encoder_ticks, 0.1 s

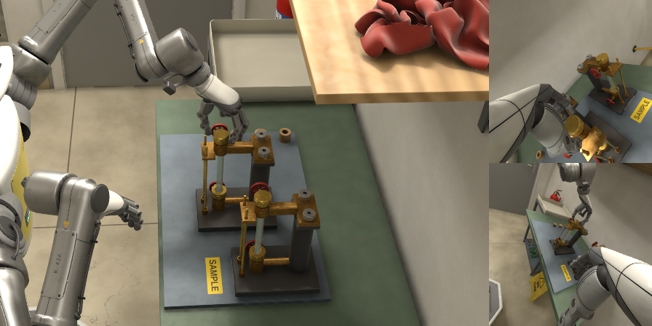R joints 43 89 15 132 -64 93 -153, 312 -260 298, 0 0 -100, 79 61 0, 104, tips 9 -10 133, 25 112 135, 7 113 135, -11 113 131. L joints 126 60 -99 122 88 -57 72, 584 45 281, -1 0 -100, -93 36 1, 44, tips 14 -21 134, 26 -81 136, 7 -81 136, -11 -43 71. Torso joints 631. Base. Camera 384 -1311 1472, 14 72 -68, 99 -14 5
2534,3056,2219,3548,1325,3106,310,104,9,-10,133,25,112,135,7,113,135,-11,113,131,3479,2732,926,3441,3048,1405,2866,44,14,-21,134,26,-81,136,7,-81,136,-11,-43,71,631,0,0,2048

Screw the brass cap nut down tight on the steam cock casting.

2535,3057,2219,3547,1326,3106,310,104,9,-10,133,25,112,135,7,113,135,-11,113,131,3540,2662,883,3435,3043,1263,3173,44,13,-21,134,26,-81,136,7,-81,136,-11,-43,71,631,0,0,2048
